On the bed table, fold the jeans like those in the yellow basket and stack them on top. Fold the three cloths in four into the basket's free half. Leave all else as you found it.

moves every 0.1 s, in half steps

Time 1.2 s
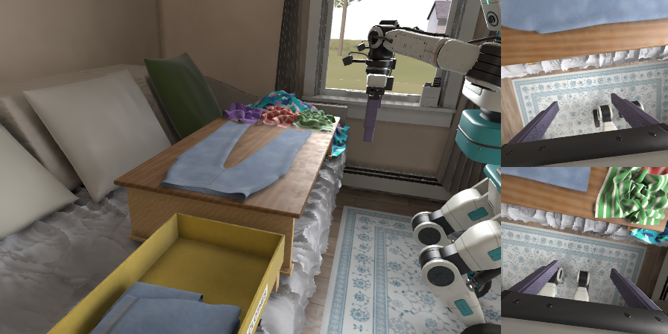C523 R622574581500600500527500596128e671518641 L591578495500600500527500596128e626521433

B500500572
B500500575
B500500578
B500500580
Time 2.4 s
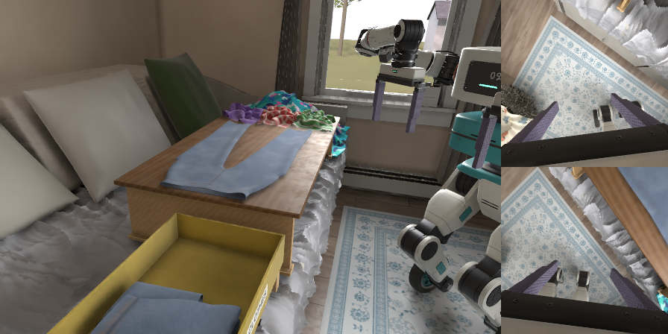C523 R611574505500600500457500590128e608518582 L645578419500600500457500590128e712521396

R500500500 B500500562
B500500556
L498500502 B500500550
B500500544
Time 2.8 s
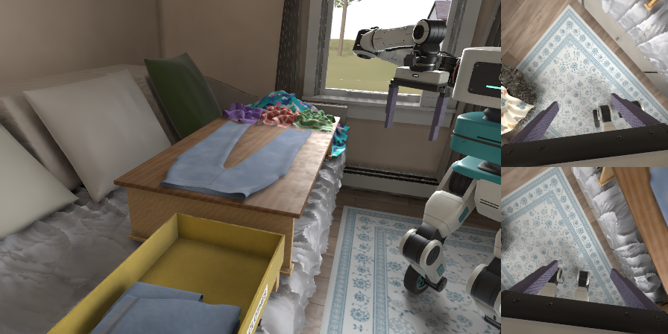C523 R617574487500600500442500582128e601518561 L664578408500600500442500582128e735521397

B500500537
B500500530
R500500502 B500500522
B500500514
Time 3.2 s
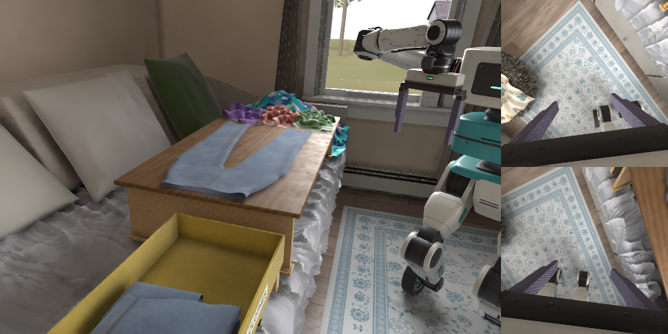C523 R621574479500600500436500576128e598518550 L674578404500600500436500576128e748521399

R498500502 L498500502 B500500506
B506500501
B517500500
B531500500
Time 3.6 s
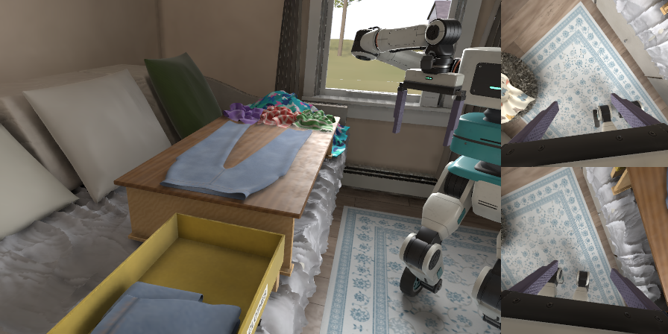C523 R617574475500600500435500576128e595518547 L671578401500600500435500576128e746521397

B543500500
B552500500
B558500500
B560500500
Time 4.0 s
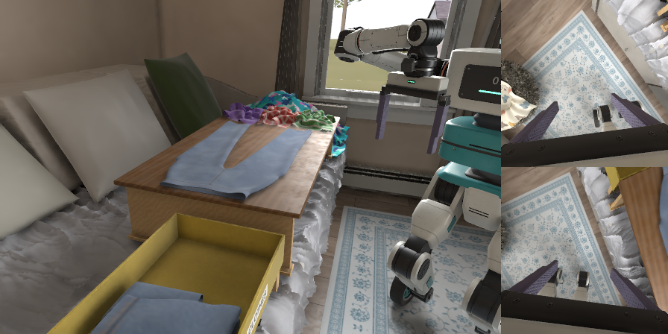C523 R599574460500600500435500576128e579518533 L653578385500600500435500576128e730521383

B558500500
B552500501
B544500501
B533500500
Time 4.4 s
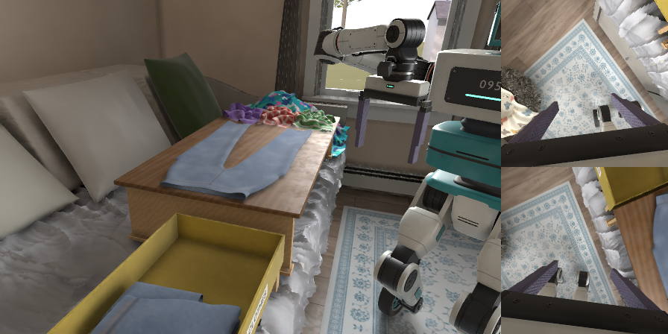C523 R582574445500600500435500576128e561518517 L636578371500600500435500576128e712521368

B519500499
B506500498
B502500492
B506500480
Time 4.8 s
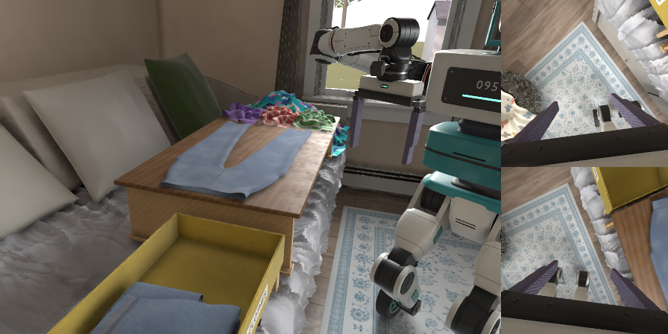C523 R579574445500600500436500577128e557518515 L631578369500600500436500577128e706521364

B512500466
R498502502 L496502499 B516499453
B520499444
L498500502 B523499436
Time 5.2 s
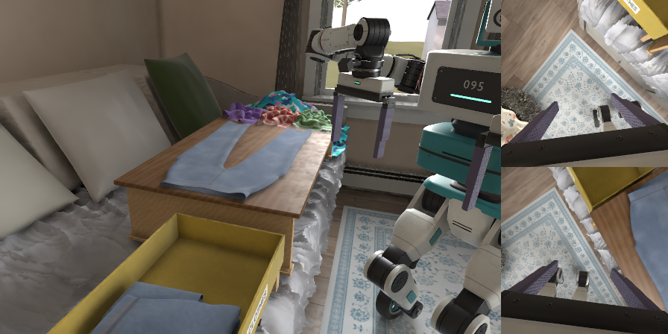C523 R566574456500600500449500586128e555518528 L607578374500600500449500586128e683521357

R498500500 L498500500 B524499431
B525498427
B525498426
B524498428
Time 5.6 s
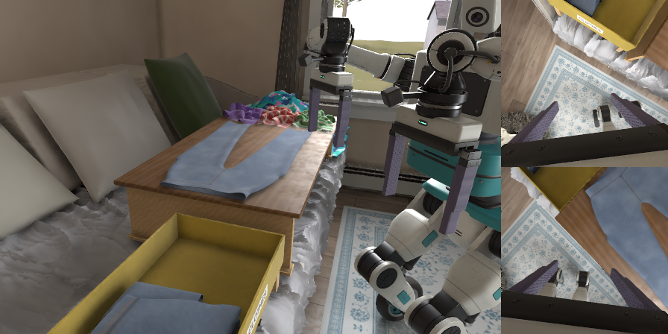C523 R551574476500600500470500595128e557518548 L572578386500600500469500595128e644521353

L500500500 B523499432
B521499438
B518499447
B514499457
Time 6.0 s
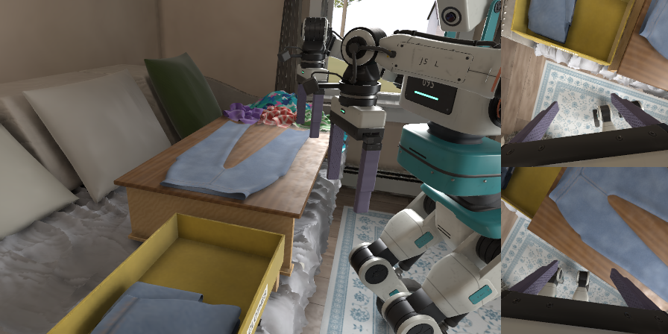C523 R543574494500600500487500599128e562518565 L547578402500600500487500599128e610521357

B510500469
R500500498 L502500498 B506500482
hold
R500500498 B501500499
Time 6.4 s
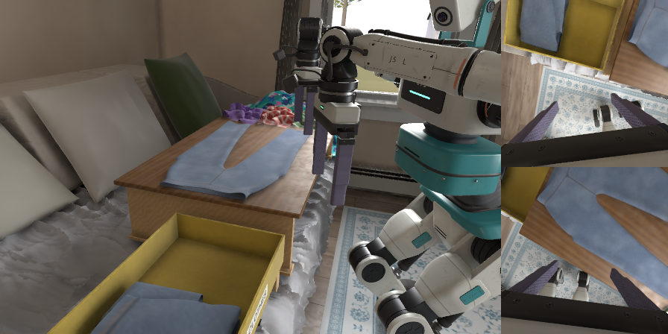C523 R541574499500600500492500600128e564518570 L542578407500600500492500600128e599521360

B501500498
L500500498 B501500496
B502500494
B503500493
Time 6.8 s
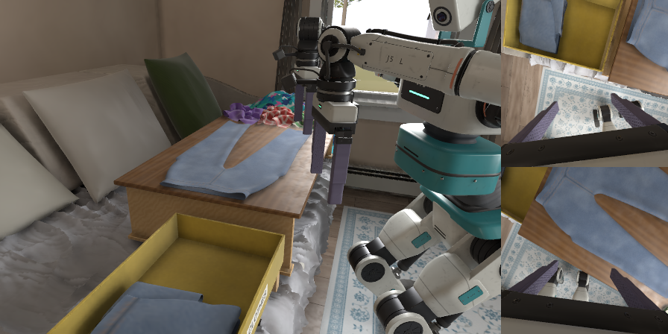C523 R541574500500600500493500600128e565518570 L540578408500600500493500600128e598521360

B503500492
R500500500 B503500490
B504500489
B504500488
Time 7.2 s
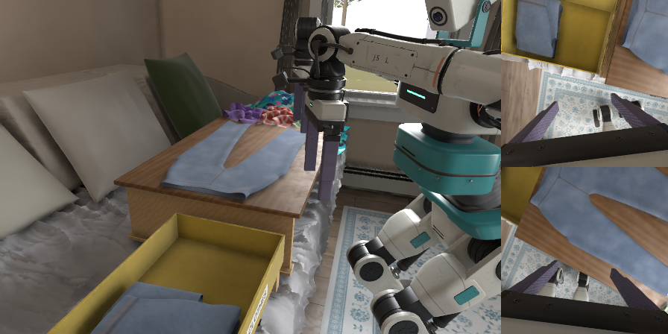C523 R540574504500600500496500600128e566518573 L536578411500600500496500600128e593521362

B504500487
B505500486
B505500485
B505500484
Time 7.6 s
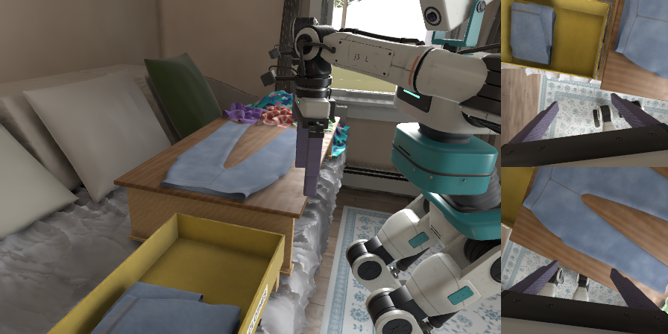C523 R539574508500600500501500600128e568518576 L531578416500600500501500600128e585521364

B505500484
B506500484
B506500483
B506500483
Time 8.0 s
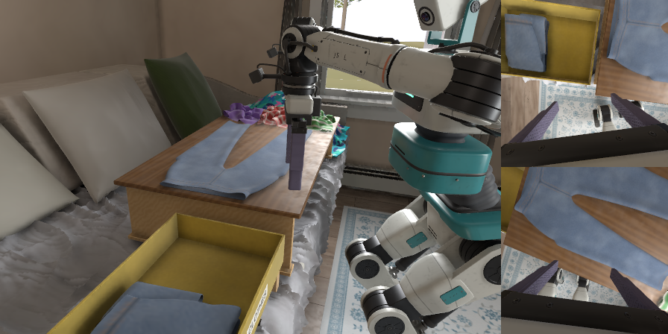C523 R538574514500600500506500600128e570518580 L525578423500600500506500600128e577521367

B506500483
B506500483
B506500483
B506500483
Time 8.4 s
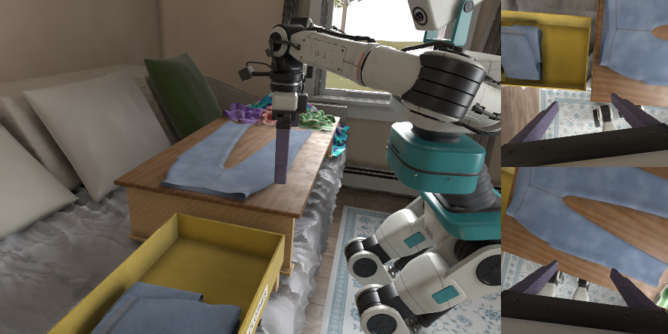C523 R537574520500600500511500599128e573518584 L520578429500600500511500599128e568521371

B505500483
B505499484
B505499485
B505500486
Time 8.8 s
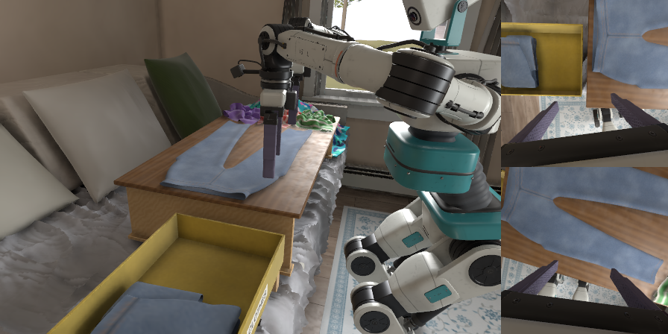C523 R537574525500600500516500599128e576518588 L515578436500600500516500599128e560521376

B505500487
L500500500 B504500488
B504500489
B503500490
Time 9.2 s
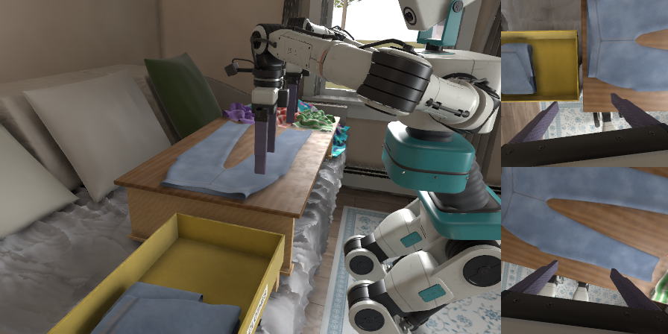C523 R537574529500600500520500598128e578518591 L512578440500600500520500598128e554521379

B503500491
B503500492
B502500494
B501500496
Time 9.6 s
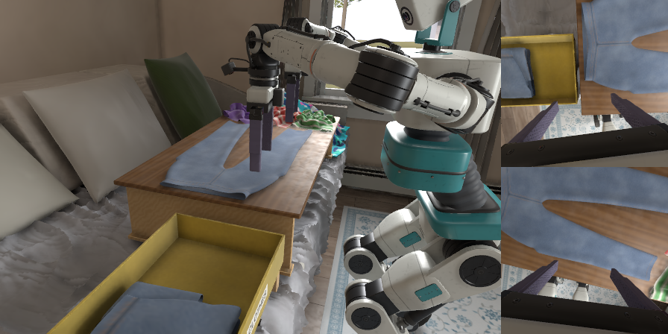C523 R537574531500600500522500598128e579518592 L510578443500600500522500598128e551521381

B501500497
hold
hold
hold
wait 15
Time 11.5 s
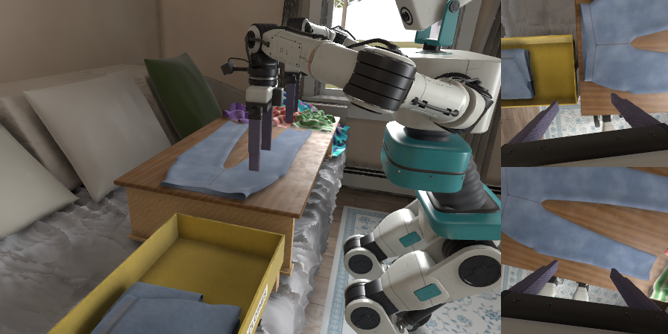C523 R537574532500600500522500598128e580518593 L509578444500600500522500598128e550521382

R483500525496514499495 L477500512502504502495
R464500550492528500490 L457500524503508505490
R456502559490534500500 L450502529503510505500
R459502557492534500495 L451502525503510507484
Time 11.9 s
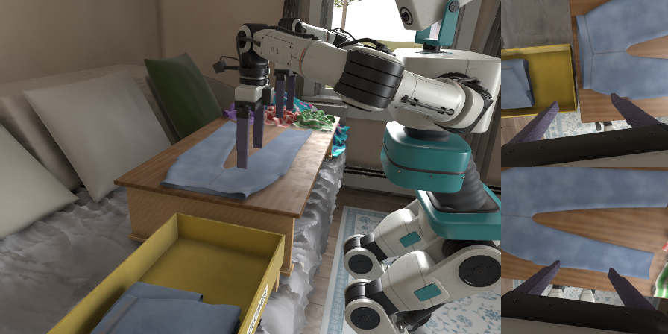C523 R531574540500600495539505592118e582520597 L502578448498600502527499596125e547521386

R461502556492532500500 L451500525505508507500
R461502554492532500495 L454500526505508507495
R464502552492532500500 L454502526505510507500
R464502550492532500494 L455502524505510507495e487496526
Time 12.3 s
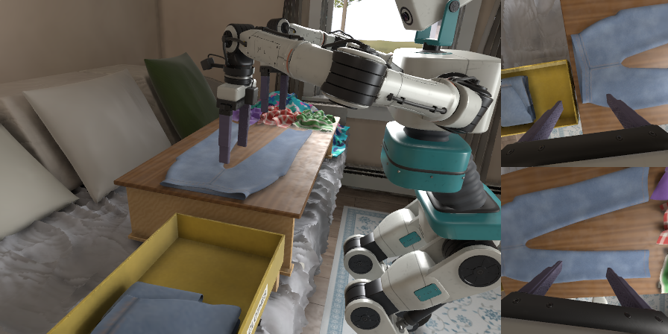C523 R522574552498599488560511579108e585523600 L491578454494600506534497594107e543522393

R464502550492534500500 L457502523503510507500
R464502550492534500495 L459502523502510509495
R466504549492532500500 L459504521505508507500
R467504547492532500495 L459502521505508507495
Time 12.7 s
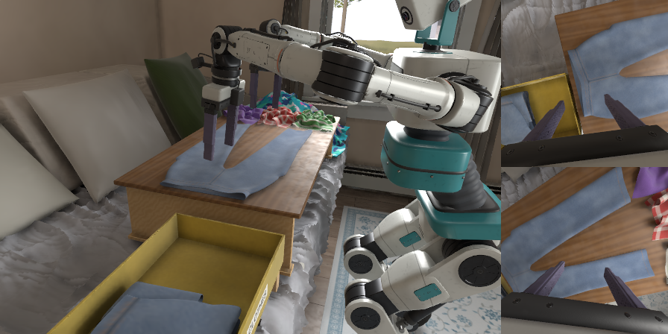C523 R514575564495598482578515560097e586525602 L482579459489599509541496591097e540522398

R467502545492532500500 L461502521503510507500
R467504545492534500495 L464504520503510507494
R470506543492534500500 L464504520505510507500
R472504542492532500494 L466504518505508507495
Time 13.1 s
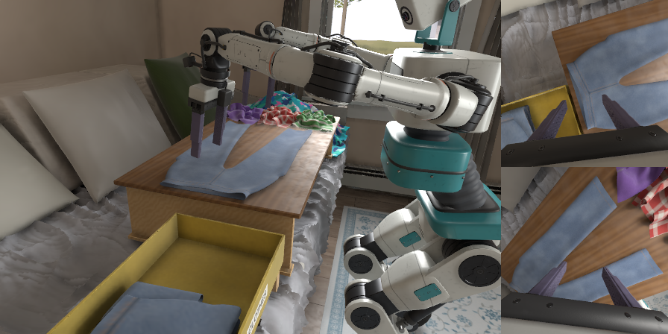C523 R507576574490597478591518537087e586527602 L474580463486598513548496588086e538524404

R472504542492532500500 L466504516505508507500
R470506539492532500495 L468504516505510507495
R473506538492532500500 L470504517503510507500
R475506538492534500495 L471506515503508507495
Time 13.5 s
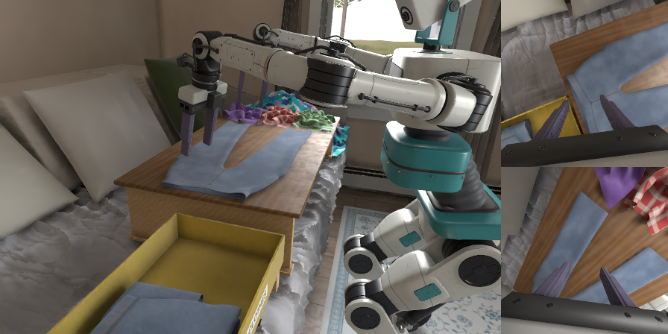C523 R501577582484595474597520513076e585528602 L467580467483597517554495584076e536526408

R475506538492534500500 L473504513505508507500
R475506536492532500495 L473504511505510507494
R475506534492532500500 L475506512503510507500
R478508532492532500495 L477506512503510507495e498502512
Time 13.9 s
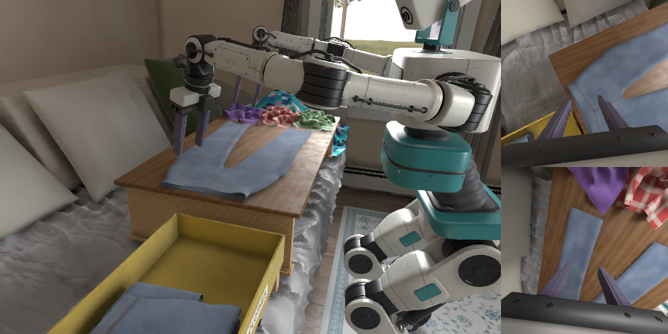C523 R495578591477593472597519486066e584529601 L461582470479596521560496580065e535528412

R480508531492532500500 L478506510505508507500e496500509
R480506531492534500494 L478506510505508507495
R480506531492534500500 L482508509503510507500
R480508529492532500495 L482506507503510507495
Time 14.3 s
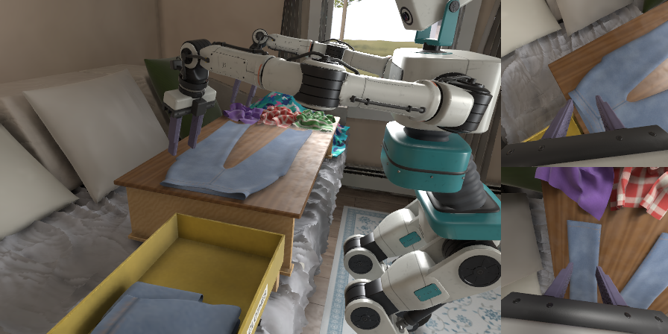C523 R491580597470592473590517461055e584531601 L456583472477594525566497575055e534528414

R483508527492532500500 L485506505505510505500
R483510527492534500500 L485508505505508505500
R483512527492534500500 L487510506503508507500
R485514526490532500500 L487512504503508505500
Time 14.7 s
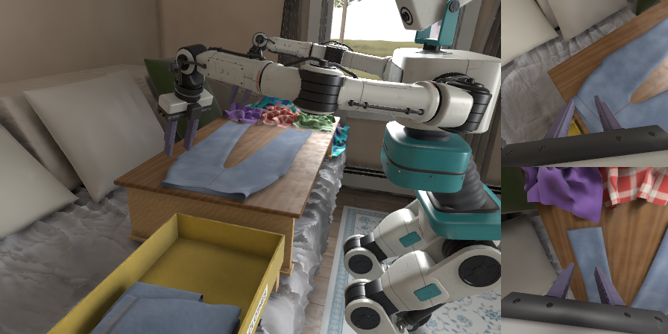C523 R487582603464590475577514438050e583532601 L453585473475592529572497570050e534531414

R485518524490532500500 L487516502503506505500
R486522522492532500497 L489518504503506505497
R488528520492534500500e508504510 L489520504503508505500
R488530518492534500500e508506510 L491524502503508505500e496514497
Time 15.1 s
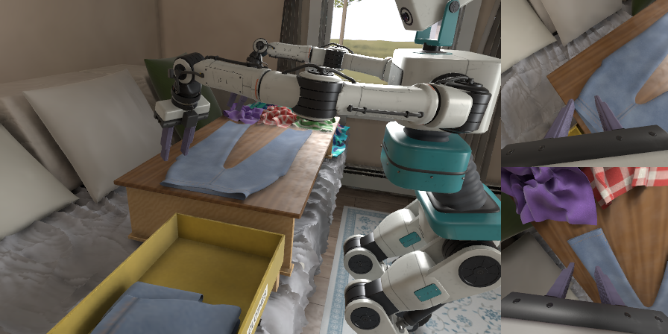C523 R484587608458588478559508420050e584534602 L450589474473590533575498566050e534534415

R488530518492532500500 L491526502501506504500
R490530519492532500500 L493524503503506505500
R491534517492532499500 L495530503503506505500
R491532515492530499500 L496526501503506505500
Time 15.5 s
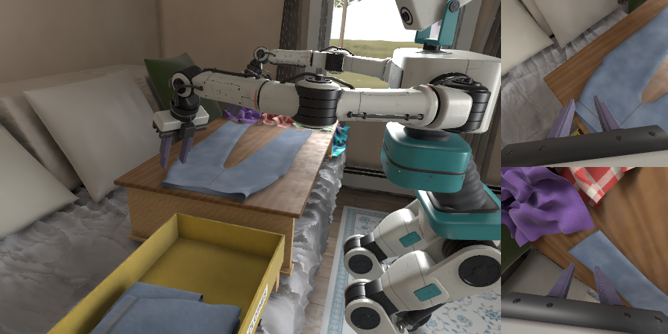C523 R482594612454587484537502407047e586537603 L449595474472589536579499562047e534538414

R495518507494518501500 L498516500
R499506504498506502500
hold
hold
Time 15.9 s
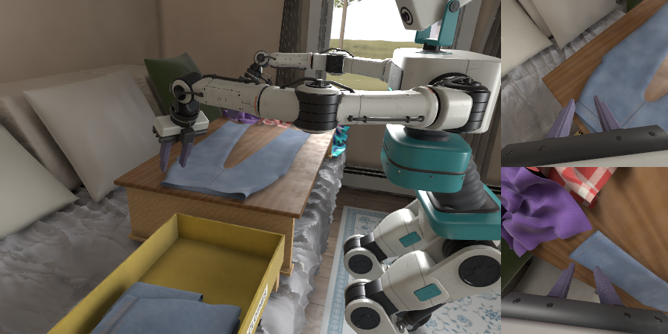C523 R481597613452586485529500404047e586539604 L449597474472588537580500561047e534539413

R500510500 L500510500500502500500
R500520500 L502520500
R500524500 L502524500
R500522500 L502524498
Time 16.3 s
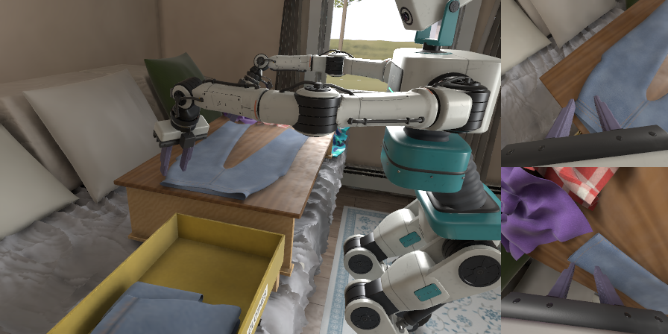C523 R481600613452586485529500404047e586540604 L449600474472588538580500560047e534541413

R500522500 L504522499
R500522500 L502522498
R500514498 L500514498
hold
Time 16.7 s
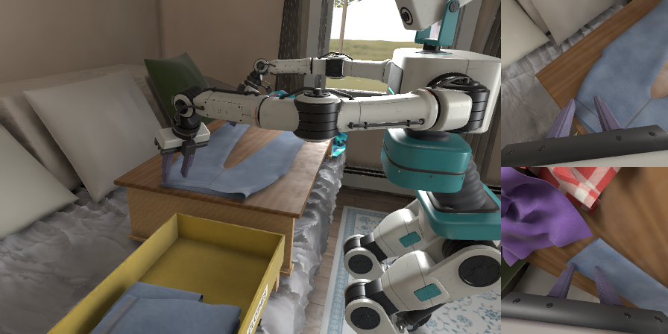C523 R481605613452586485529500404047e586542604 L449605474472588538580500560047e534543412

hold
hold
L500500500
R500502502 L500502500
R500506502 L500504500
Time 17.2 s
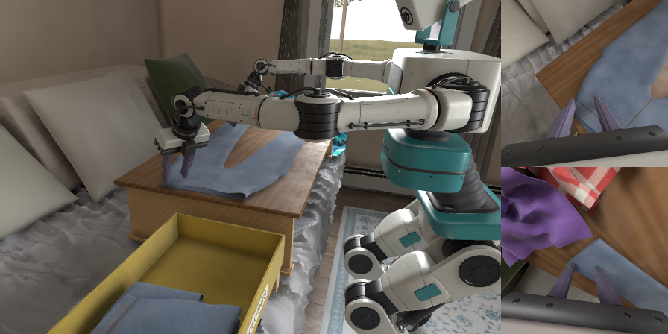C523 R481605613452586485529500404047e586542604 L450605474472588538580500560047e534543412

R500508500500500498500 L500508500
R500506498500500498497 L500508500
R500508498 L500506500500500500497
L500506500
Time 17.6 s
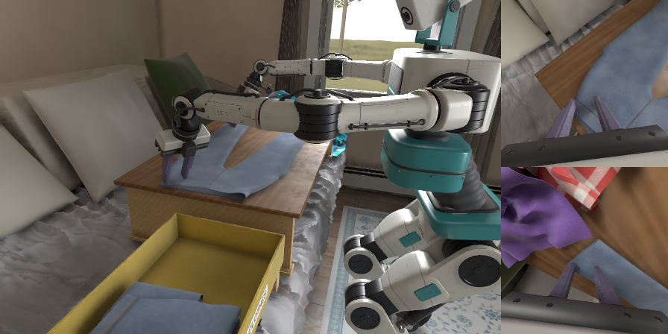C523 R481606613452587485529500404044e586543603 L450606474472588538580500560047e534544412

R500508500500500500500 L500508500
R500510500 L500508500500500500496
L500508500500500500490
hold
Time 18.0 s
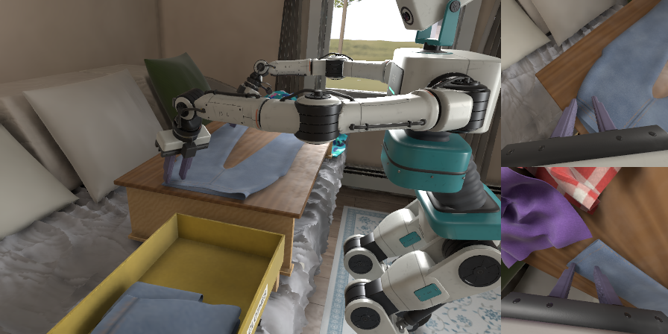C523 R481606613452586486529500404044e586543604 L449606474471588538580501560037e534544411

L502508500498500498509
hold
hold
hold
